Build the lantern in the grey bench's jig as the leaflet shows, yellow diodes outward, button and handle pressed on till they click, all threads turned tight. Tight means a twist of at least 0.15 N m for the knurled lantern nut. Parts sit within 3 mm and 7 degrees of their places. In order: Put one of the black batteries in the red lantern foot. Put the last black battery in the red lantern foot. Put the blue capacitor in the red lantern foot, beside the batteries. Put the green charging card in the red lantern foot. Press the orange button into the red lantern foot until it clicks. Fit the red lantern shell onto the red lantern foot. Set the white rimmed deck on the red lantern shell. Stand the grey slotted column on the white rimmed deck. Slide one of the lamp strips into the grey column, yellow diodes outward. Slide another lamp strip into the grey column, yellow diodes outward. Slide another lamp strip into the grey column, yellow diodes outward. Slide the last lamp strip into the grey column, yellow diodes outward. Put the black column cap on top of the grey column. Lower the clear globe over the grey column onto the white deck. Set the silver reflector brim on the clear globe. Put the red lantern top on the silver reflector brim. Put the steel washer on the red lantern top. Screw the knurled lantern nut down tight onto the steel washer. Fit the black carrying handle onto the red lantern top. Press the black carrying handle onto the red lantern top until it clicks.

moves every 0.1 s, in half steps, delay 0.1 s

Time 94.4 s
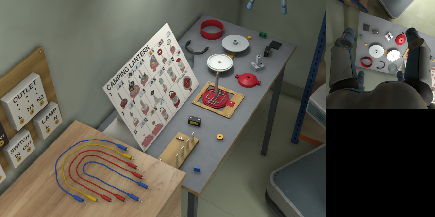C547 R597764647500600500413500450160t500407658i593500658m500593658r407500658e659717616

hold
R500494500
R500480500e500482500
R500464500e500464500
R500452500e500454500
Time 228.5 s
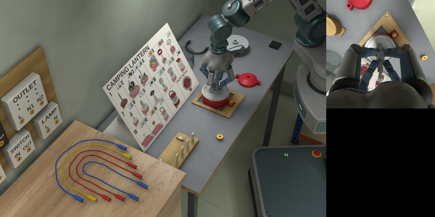C547 R544817586502600501450502413030t500474656i525500656m500524654r476500654e602714605

Rt500500501i500500501m500510502r491500502
Rm500509502r492500501
Rm500509502r492500501
Rm500509501r492500500
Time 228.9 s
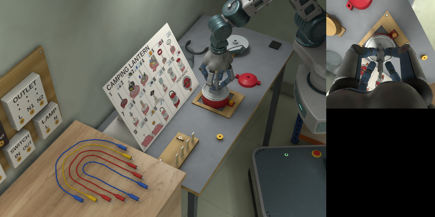C547 R544817586502600501450502413041t500474657i526500657m500534657r465500657e602714605

R500492500m500508500r492500500
R500478500m500508500r492500500
R500466500m500508500r491500500
R500462500m500508500r492500500
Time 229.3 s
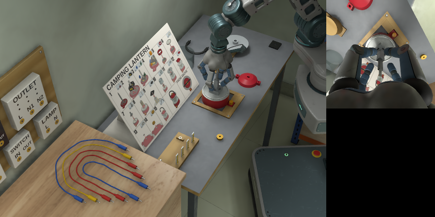C547 R544815586502600501450502413050t500474658i526500657m500543658r456500657e602713605

R500460500
R500460500
R500458500500504500500
R499458496500506500500
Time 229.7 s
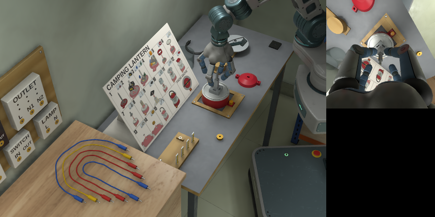C547 R544806586501600501450502413058t500474658i526500657m500551658r449500657e605711606

R496456491500510502500
R493454483498512502500
R481456463499518504500
R465466433499526506500e477510474
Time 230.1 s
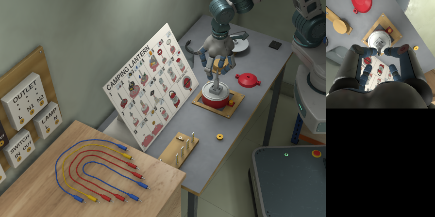C547 R543797584500600501444500417058t500474658i526500657m500551658r449500657e608709606

R454488407500534508500
R450516397500540508500
R448536396500542510500
R448548398500544512500
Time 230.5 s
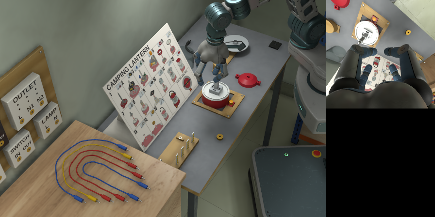C547 R535794567495600501426497432058t500474658i526500657m500551658r449500657e600712598

R452554399502542512500
R452558399502540512500
R453558403502536510500e443550413
R455554411502530510500e452554419
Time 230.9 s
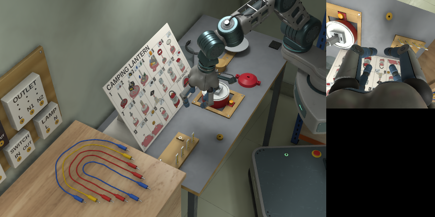C547 R524805546489599505410492458058t500474658i526500657m500551658r449500657e588719581

R464544429501524508500
R477530452501514506500
R487516474501506504500
R494506491500502502500
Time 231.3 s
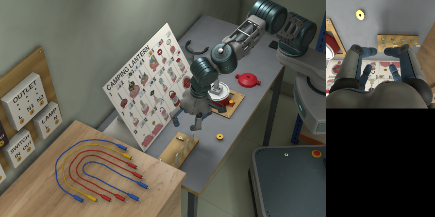C547 R516814530486599509404489474058t500474658i526500657m500551658r449500657e579728567

hold
hold
hold
hold
hold
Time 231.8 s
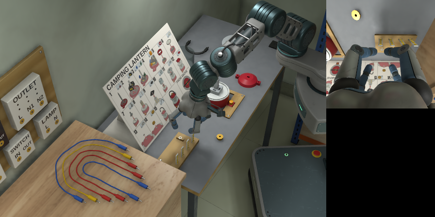C547 R516815529485598509404488475058t500474658i526500657m500551658r449500657e578729566

hold
R500514500
R500528500
R500540500
R500542500500502502500
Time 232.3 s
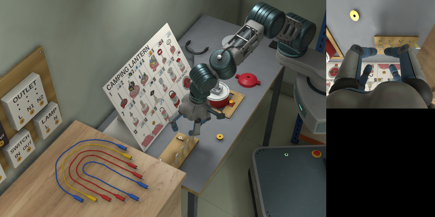C547 R516819529485598509404488475058t500474658i526500657m500551658r449500657e578730565

R500534502
R500522502
R500510500
hold
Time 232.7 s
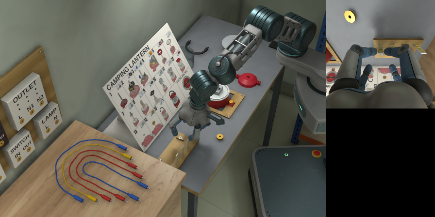C547 R516825529485598510404487476058t500474658i526500657m500551658r449500657e577732564

hold
hold
R500500502t500506500i494500500
hold
hold
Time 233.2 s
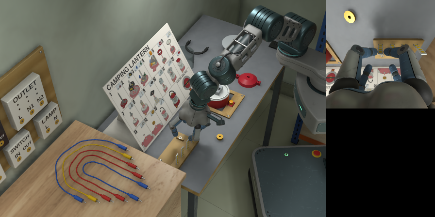C547 R516825529485598510404487476055t500477658i524500657m500551658r449500657e577732564

Ri496500500
Rt500503499i495500500
Rt500504499i493500499
Rt500505498i493500498
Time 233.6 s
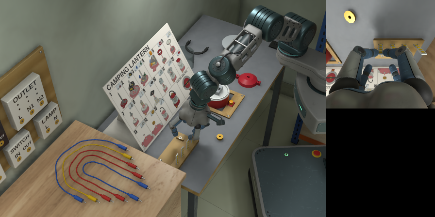C547 R516825529485598510404487476053t500479658i521500658m500551658r449500657e577732564

Ri492500497
Rt500505497i492500496
Ri494500496
hold
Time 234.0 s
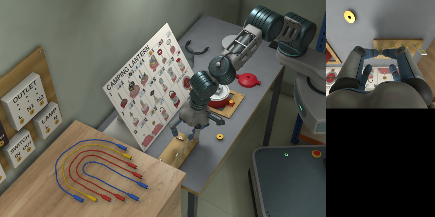C547 R516825529485598510404487476052t500480657i520500658m500551658r449500657e577732564

R500500500
hold
R500496500
R500486500
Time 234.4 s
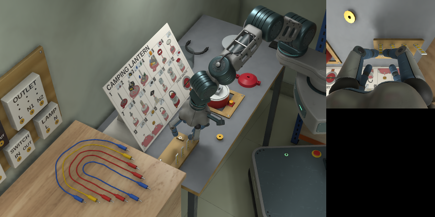C547 R516825529485598510404487476052t500481657i521500657m500551658r449500657e577732564

R500476500
R500468500
R507454507
R524434522504500497500
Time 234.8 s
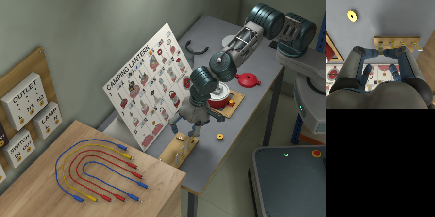C547 R516820529485598510404487476051t500481657i521500657m500551658r449500657e578731565

R548424540507500497500
R569428554509498496500
R580438570512498498500
R581448582513500495500
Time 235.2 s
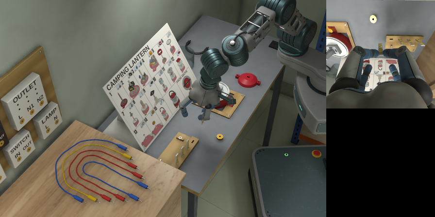C547 R527805538486598514404490475051t500481657i521500657m500551658r449500657e586721571

R571460594513500495500
R557474607513500495500
R543488618513500495500
R525502623513500495500e536492552
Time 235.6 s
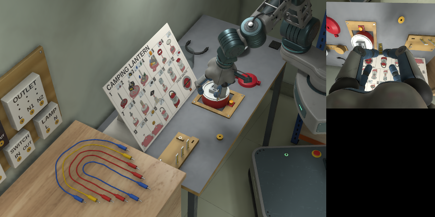C547 R540797559487597522404493473051t500481657i521500657m500551658r449500657e599712584

R515522613511500496500e524498542
R510542594509500496500
R505550560
R503546526504500499500
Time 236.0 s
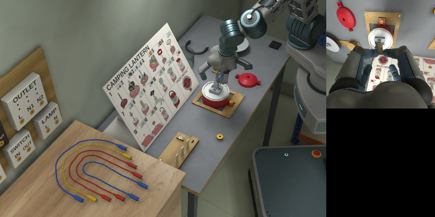C547 R543803581490595528404498473051t500481657i521500657m500551658r449500657e605710593

R503532507502500500500
hold
hold
hold
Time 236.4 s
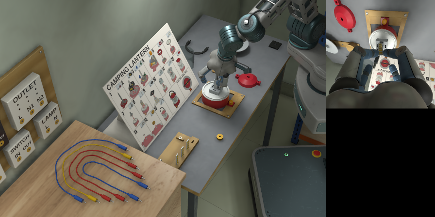C547 R544808583490595529404498473051t500481657i521500657m500551658r449500657e604712593

hold
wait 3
R500502500499502504500
R502504500496502509500
R502506500
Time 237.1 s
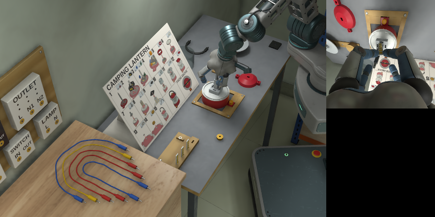C547 R544809583489595529404497473051t500481657i521500657m500551658r449500657e604711594

hold
R497504496
R499504496
R500504500498500500500
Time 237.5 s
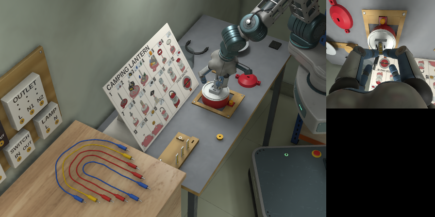C547 R544810582486595528404494474051t500481657i521500657m500551658r449500657e605711594

R501504504494500503500
R502502510487500505500
R505500513479500506500
R507500517475500509500
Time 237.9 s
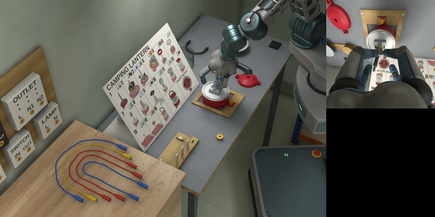C547 R544810583485596524404491474051t500481657i521500658m500551658r449500657e607711597

R507500517475500509500
R504500511485500505500
R501500504
R498502498498500500500
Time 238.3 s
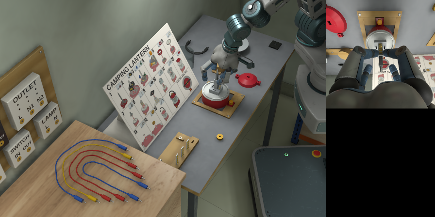C547 R545810586480598509404482476051t500481657i521500658m500551658r449500657e614709604

hold
hold
hold
hold
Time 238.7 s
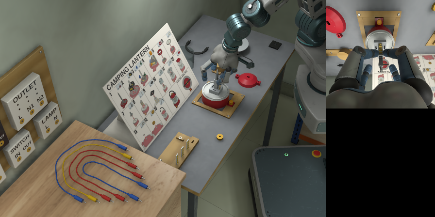C547 R545811585480598508405482476051t500481657i521500658m500551658r449500657e614709605

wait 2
R502506500498500502500
R504510499
R502512502498500502500
R500510502
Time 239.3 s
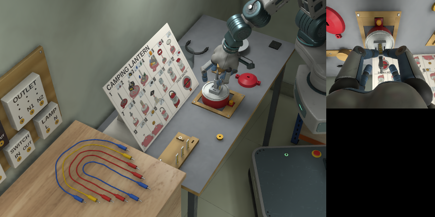C547 R545812585479597508405481476051t500481657i521500658m500551658r449500657e614709605

R500508502
R500504500
hold
hold
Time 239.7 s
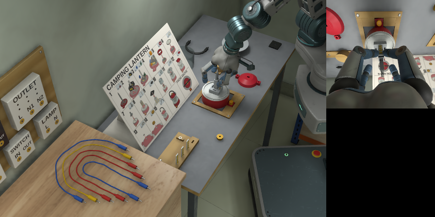C547 R545813585478597507405480477051t500481657i521500658m500551658r449500657e614709604

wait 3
Rt500486500i508500499
Rt500489498i507500499
Rt500490497i507500499
Rt500496499i506500500
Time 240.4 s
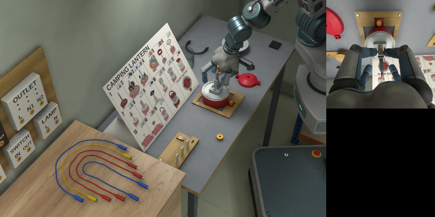C547 R545813585478597507405480477060t500472656i525500657m500551658r449500657e614709604

Rt500500502i502500501
Rt500502503
Ri499500501
hold
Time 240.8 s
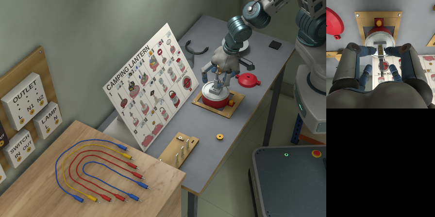C547 R545814585478597507405480477062t500470657i529500657m500551658r449500657e614709604

hold
hold
R500486500
R500472500
R500468500
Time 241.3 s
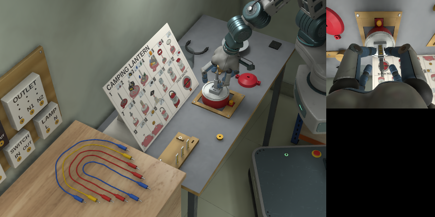C547 R545813585478597507405480476061t500471657i528500658m500551658r449500657e614709605

R500474500
R500484500
hold
hold
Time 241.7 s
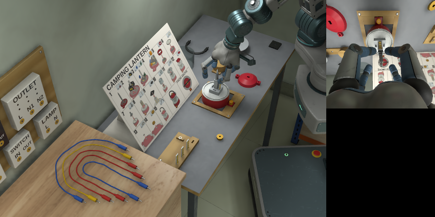C547 R545807585478597507405480476061t500471657i528500658m500551658r449500657e617708606

hold
Rt500502500i498500500
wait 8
R491490485
R482480467
